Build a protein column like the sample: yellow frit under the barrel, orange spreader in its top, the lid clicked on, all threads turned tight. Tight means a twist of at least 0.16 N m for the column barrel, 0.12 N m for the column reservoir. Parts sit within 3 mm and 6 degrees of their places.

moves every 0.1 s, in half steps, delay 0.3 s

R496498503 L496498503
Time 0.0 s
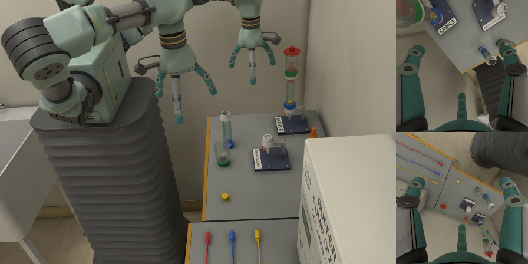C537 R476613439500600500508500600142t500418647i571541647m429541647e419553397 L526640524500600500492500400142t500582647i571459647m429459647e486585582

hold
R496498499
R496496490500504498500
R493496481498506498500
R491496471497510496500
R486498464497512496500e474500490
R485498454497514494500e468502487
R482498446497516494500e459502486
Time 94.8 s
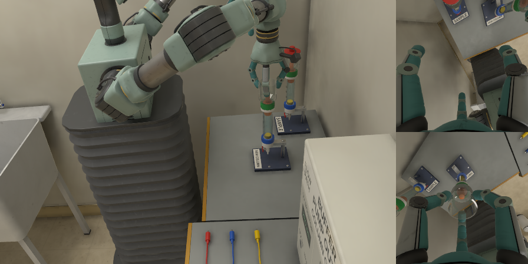C537 R533634481500600500400500491047t500469646i528515647m472516646e494565423 L525605539500600500504500400142t500582647i571459647m429459647e488563597

R496498501500638500500
R496498501500634500500
R496498503500624500500
R496498501500608500500
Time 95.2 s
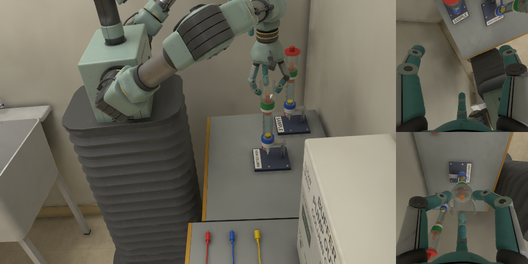C537 R533634481500600500418500558047t500469646i528515647m472516646e493565424 L525605539500600500504500400142t500582647i571459647m429459647e488563597

R496498501500586500500i486497496m510492497
R494498501500566500500i483500496m507489497
R496496503500540500500i483504496m506484496
Ri484507496m505481496
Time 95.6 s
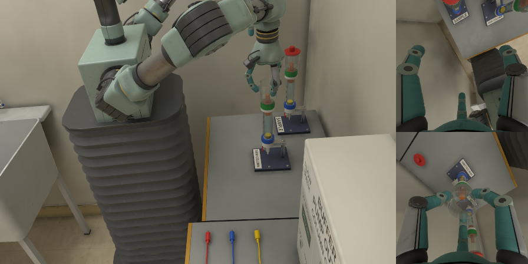C537 R534634481500600500474500597048t500468646i530511647m475520646e493563424 L525605539500600500504500400142t500582647i571459647m429459647e488563597

R500498502500508500500
hold
hold
Rt500507498i490503498m507488497
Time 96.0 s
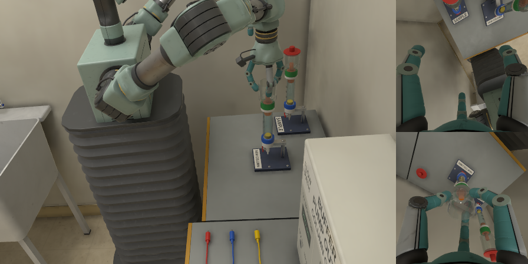C537 R533634481500600500496500600047t500468646i529507646m476523646e492563425 L525605539500600500504500400142t500582647i571459647m429459647e488563597

Rt500502499i496502499m502495499
Rt500499500i501500500m499500500
Rt500498500i501502500m497500500
R498496500t500497500i502503500m496501500
R498496500t500496500i502504500m495501500
Rt500493500i507509500m492500500
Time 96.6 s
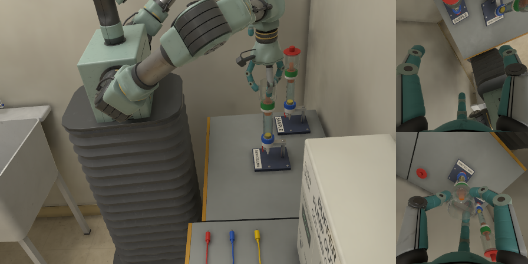C537 R533634481500600500497500600050t500467646i531506646m476525646e492563425 L525605539500600500504500400142t500582647i571459647m429459647e488563597

Ri505511500m493498500
Ri502509501m494497500
Rm497497500
R496496501
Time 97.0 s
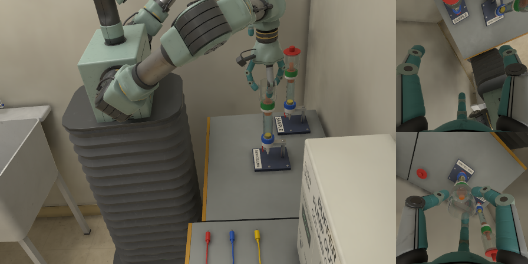C537 R533634481500600500498500600061t500461646i535513646m469525646e492562425 L525605539500600500504500400142t500582647i571459647m429459647e488563597

R496488501i499501500
R496474501t500504500i496499500m503497500
R498452500t500512500i489495500m510493500
R497434496i489494500
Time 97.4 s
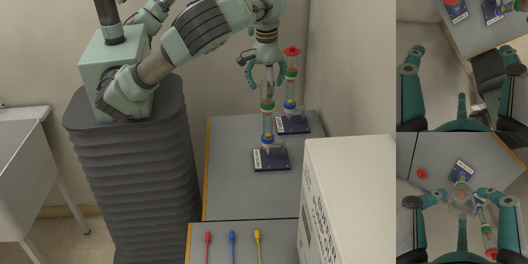C537 R533634481500600500498500600066t500459646i536520647m465521646e492562425 L525605539500600500504500400142t500582647i571459647m429459647e488563597

R503430479t500512500i489494500m510494500
R507440456t500503499i496498499m504498499
R519468424t500506498i492495497m508495497
R527500403t500502500i498499500m502498500
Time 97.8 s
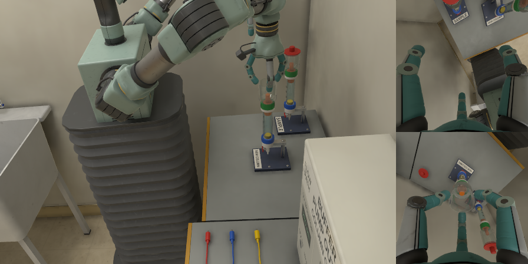C537 R533626481500600500498500600046t500470646i527516647m473516647e489559425 L525605539500600500504500400142t500582647i571459647m429459647e488563597

R538540391t500502500i497498500m502499500
R548572389t500504500i495497499m504498499e517564439
R551598399t500500501i501500501m500500501
R551614409t500501500i498499500m502499500e534592448
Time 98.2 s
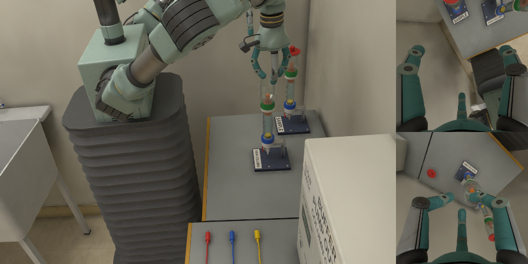C537 R537622469500600500498500600033t500475646i521512646m479512645e486560418 L525605539500600500504500400142t500582647i571459647m429459647e488563597

R549622422t500498501i503502501m498501501e538596458
R548626432
R545630438m498501501
R544634445
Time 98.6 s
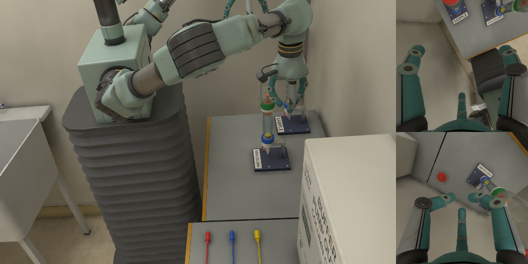C537 R546639451500600500498500600030t500476646i519511646m480512646e491574408 L525605539500600500504500400142t500582647i571459647m429459647e488563597

R543638451
R542638457
R537628464
R532614473
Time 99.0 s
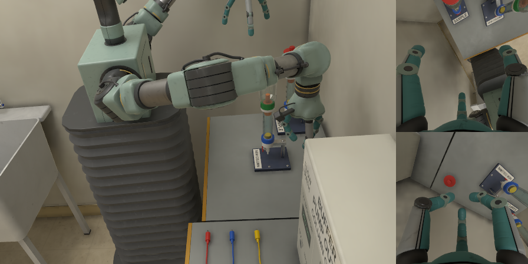C537 R553658442500600500497500600033t500475647i521512646m479512646e495585404 L525605539500600500504500400142t500582647i571459647m429459647e488563597

R523592480
R514570488
R507544495
R502526500
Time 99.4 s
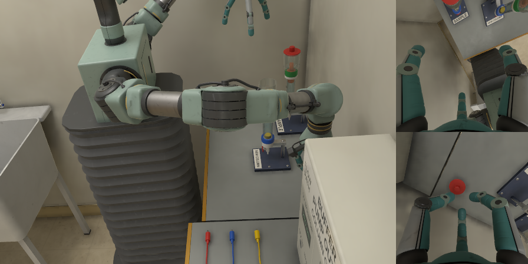C537 R561683434499600500498500600034t500475647i521512646m478513647e501602405 L525605539500600500504500400142t500582647i571459647m429459647e488563597

R500512502
hold
R498500502
hold
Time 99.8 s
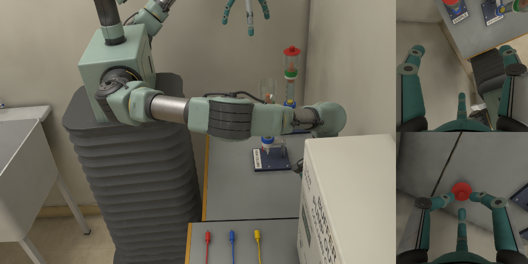C537 R563692433500600500498500600034t500475647i521512646m478513647e502607406 L525605539500600500504500400142t500582647i571459647m429459647e488563597

hold
hold
hold
hold
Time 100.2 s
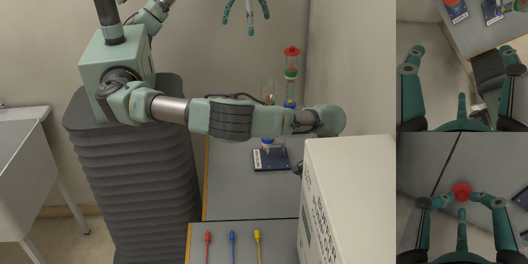C537 R563693433500600500498500600034t500475647i521512646m478513647e503607406 L525605539500600500504500400142t500582647i571459647m429459647e488563597

hold
R496494503
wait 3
R498506502t500503500i498498500m503498500
R499518504t500504499i495497498m506497498
R499534504t500502500i498499500m502499500
R499542504t500504499i495497499m505497498
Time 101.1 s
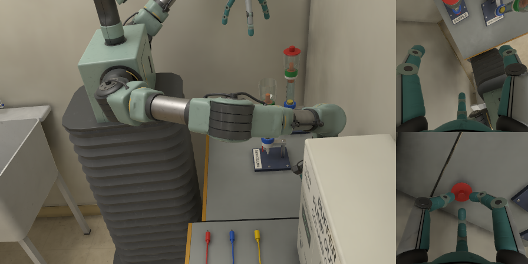C537 R563692433500600500498500600034t500475647i521512646m478513647e503607406 L525605539500600500504500400142t500582647i571459647m429459647e488563597

R498538502t500502500i499500501m501499501
R498528502t500504501i497498501m503498501
Rt500503501i497499501m502499501
Rt500504500i496498500m504498500
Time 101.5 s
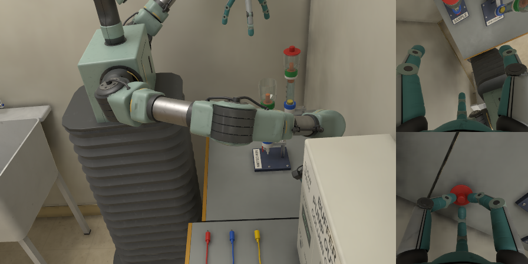C537 R563699434500600500497500600023t500480646i517510646m483510646e504611407 L525605539500600500504500400142t500582647i571459647m429459647e488563597

Rt500506500i496497500m505497500
Ri496497500
Rt500500499i498499500m500499500
Rt500506496i492495495m508495495
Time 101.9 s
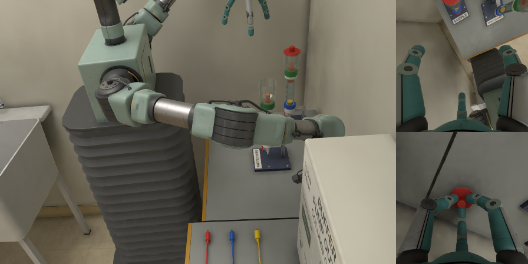C537 R564701434500600500498500600017t500484647i514508647m486508647e504613408 L525605539500600500504500400142t500582647i571459647m429459647e488563597

R496488501t500512493i485491490m516491490
R496476503t500515493i483490489m518490489
R495452505t500512495i487493493m514492492
R493430509t500511495
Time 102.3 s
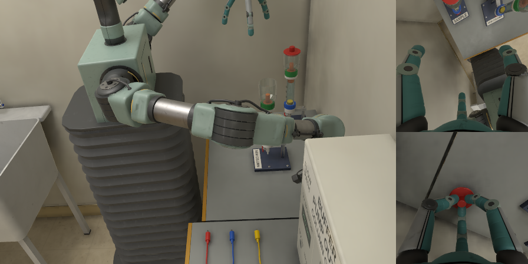C537 R563701434500600500498500600013t500485646i512507646m487507646e504613408 L525605539500600500504500400142t500582647i571459647m429459647e488563597

R491404518
R484386527i487492492e493430507
R479370536
R476360540
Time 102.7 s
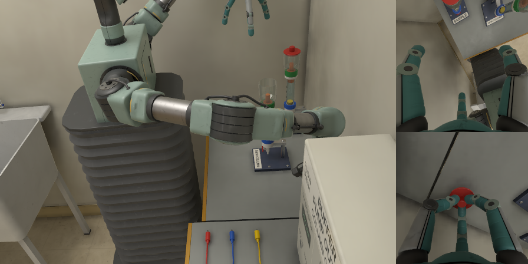C537 R563694434500600500498500600012t500486646i512507646m488507646e503609407 L525605539500600500504500400142t500582647i571459647m429459647e488563597

R473356547
R469356551
R466360556
R462362558
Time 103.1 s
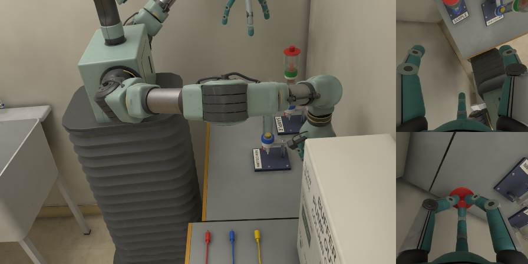C537 R560669441501600500498500600012t500486646i512507646m488507646e499592407 L525605539500600500504500400142t500582647i571459647m429459647e488563597

R459366563
R456368568
R453374574
R449378579
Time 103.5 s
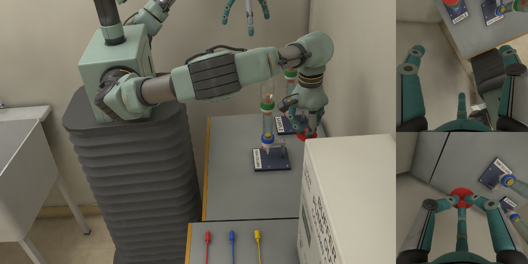C537 R555649449501600500498500600012t500486646i512507646m488507646e496582409 L525605539500600500504500400142t500582647i571459647m429459647e488563597

R444388586
R439398588
R439420588e486446555
R442440582
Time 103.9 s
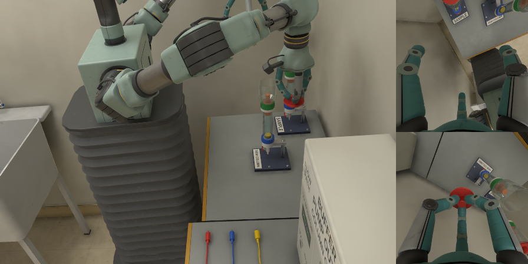C537 R547628461500600500498500600012t500486646i512507646m488507646e492570415 L525605539500600500504500400142t500582647i571459647m429459647e488563597

R452468568
R462486552
R475502534
R487508518
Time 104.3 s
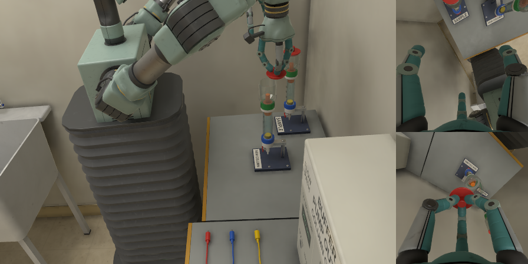C537 R537615475500600500498500600012t500486646i512507646m488507646e489560423 L525605539500600500504500400142t500582647i571459647m429459647e488563597

R493508507
hold
R496500501
hold
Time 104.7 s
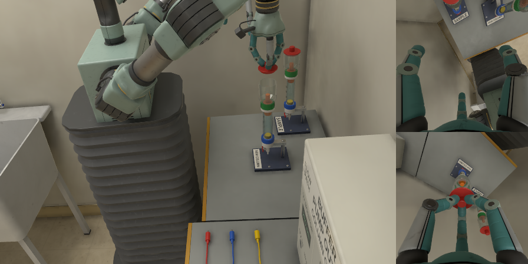C537 R534615481500600500498500600012t500486646i512507646m488507646e489558426 L525605539500600500504500400142t500582647i571459647m429459647e488563597

hold
hold
hold
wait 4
R496500499
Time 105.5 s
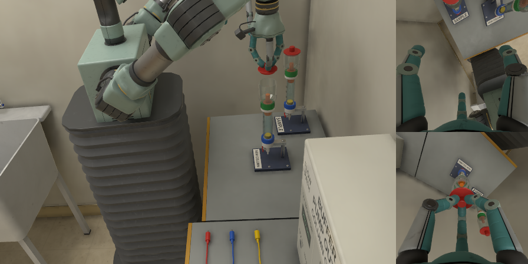C537 R533615482500600500498500600012t500486646i512507646m488507646e489558426 L525605539500600500504500400142t500582647i571459647m429459647e488563597

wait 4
R498506498
R496518499
R496534499
R496544499
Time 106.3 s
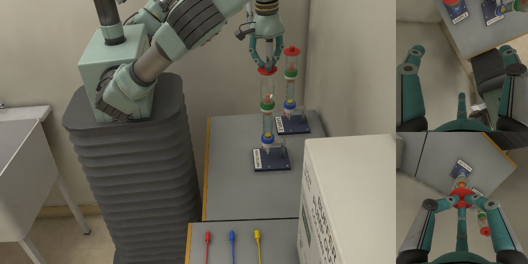C537 R533616481500600500498500600012t500486646i512507646m488507646e489558426 L525605539500600500504500400142t500582647i571459647m429459647e488563597

R498542498
R498532498
R498520500
R496514501
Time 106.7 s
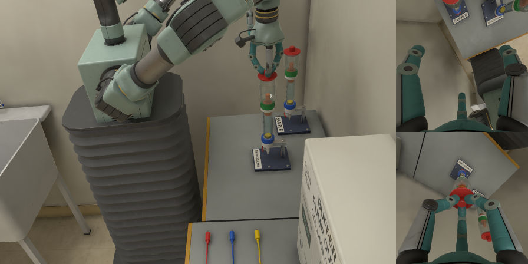C537 R533623481500600500498500600012t500486646i512507646m488507646e491562424 L525605539500600500504500400142t500582647i571459647m429459647e488563597

R496508501
Rt500511494i486492491m515491491
hold
Rt500513493i484491490m517490489
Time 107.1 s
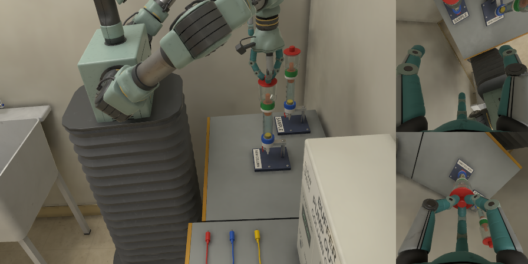C537 R533626481500600500498500600012t500486646i512507646m488507646e492563423 L525605539500600500504500400142t500582647i571459647m429459647e488563597

Rt500514493i482490489m519489488
Rt500515492i481489488m519488487
R496506501
R496512499
R496518499
R498524498
R498530498
R498532498
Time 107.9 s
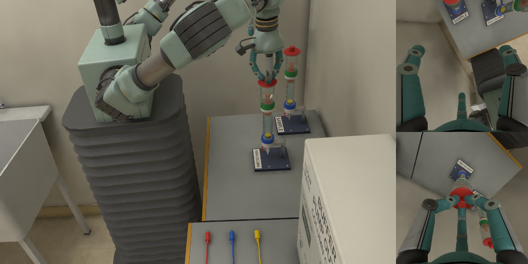C537 R533626481500600500498500600011t500486646i512507646m488507646e492563423 L525605539500600500504500400142t500582647i571459647m429459647e488563597

R498534498
hold
R498528498
R498518498
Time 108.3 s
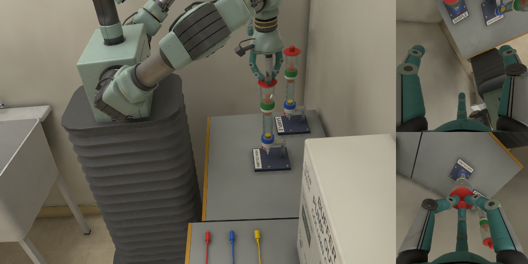C537 R533627481501600500498500600011t500487645i511507645m488507645e493564423 L524605539500600500504500400142t500582647i571459647m429459647e488563597

R498508498
R498500498
R498496498
R496492499
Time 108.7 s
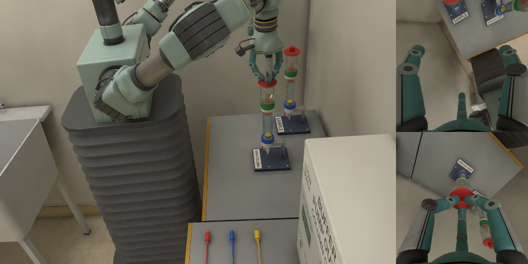C537 R533627481501600500498500600011t500486645i511507645m488507645e493564423 L525605539500600500504500400142t500582647i571459647m429459647e488563596

R496492499
R496492499
Rt500513494i483490490m518490490
Rt500515492i481489488m520489488
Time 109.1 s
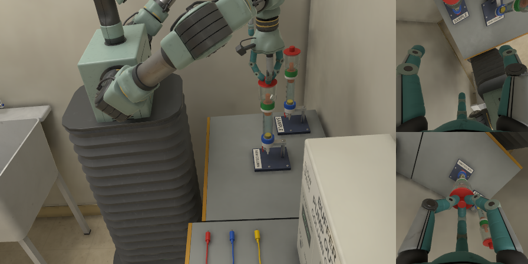C537 R533626481500600500498500600012t500486646i511507646m488507646e492563423 L525605539500600500504500400142t500582647i571459647m429459647e488563597

Rm520488488
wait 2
R496496499
R496498499t500511494i485491491m515491491
Rt500504498i495497497m505497497
Rt500499500i501500500m499500500
Rt500498500i502501500m498501500
Rt500497500i503501500m498501500
Rt500496500i503502500m497502500
Rt500493500i506503500m494503499
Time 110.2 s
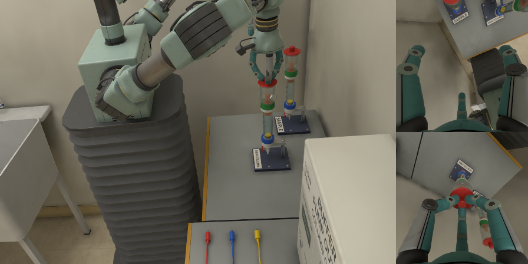C537 R533626481500600500498500600014t500486646i512508646m487508647e492563423 L525605539500600500504500400142t500582647i571459647m429459647e488563597

Rt500494500i506503500
Rm496502500
Rt500498501
Rt500495501i505503501m496502501
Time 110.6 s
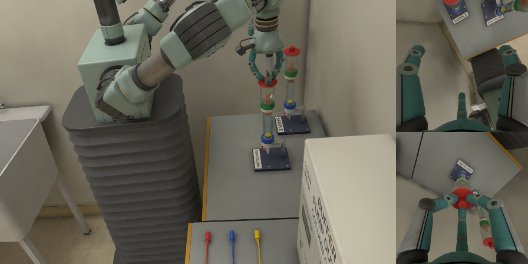C537 R533626481500600500498500600025t500480646i517510646m482511646e492563423 L525605539500600500504500400142t500582647i571459647m429459647e488563597

R498488500t500487500i511506500m489506500
R496476501t500486500i512507500m488507500
R494454501i509505500m491505500
R484440498
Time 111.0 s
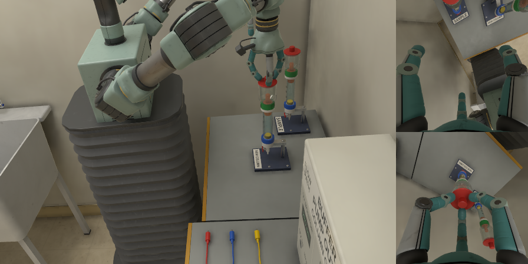C537 R533626481500600500498500600035t500474647i522513647m478513647e492563423 L525605539500600500504500400142t500582647i571459647m429459647e488563597

R459430494
R431430488
R410446482
R402464479
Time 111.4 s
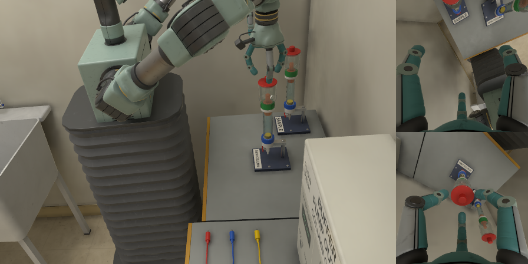C537 R532619481500600500498500600059t500462647i532519647m468519647e489559424 L525605539500600500504500400142t500582647i571459647m429459647e488563597

R414488481
R435502484
R460512492
R479512497
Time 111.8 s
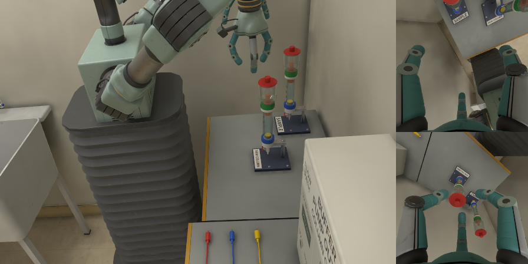C537 R520611478501600500498500600059t500462647i532519647m468519647e482556418 L525605539500600500504500400142t500582647i571459647m429459647e488563597

R490510500
hold
R496502501
hold
